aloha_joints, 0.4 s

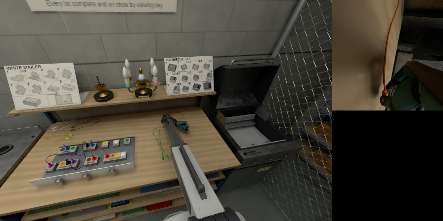R joints 2 75 265 -63 -95 43, 701 -203 22, -68 -47 -56, 54 -84 5, 0, tips 14 41 123, 16 64 122, 6 37 81, -8 29 69, -17 30 60. Torso joints 692. Base. Camera 39 151 825, 77 -18 -61, -23 -97 0
[0.027, 1.311, 0.265, -1.100, -1.650, 0.752, 0.00, 0.014, 0.041, 0.123, 0.016, 0.064, 0.122, 0.006, 0.037, 0.081, -0.008, 0.029, 0.069, -0.017, 0.030, 0.060, 0.692, 0.000, 0.000, 0.000]

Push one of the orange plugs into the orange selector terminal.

[0.028, 1.314, 0.265, -1.101, -1.652, 0.749, 0.00, 0.016, 0.051, 0.120, 0.016, 0.060, 0.122, 0.006, 0.035, 0.079, -0.008, 0.030, 0.067, -0.016, 0.031, 0.061, 0.692, 0.000, 0.000, 0.000]
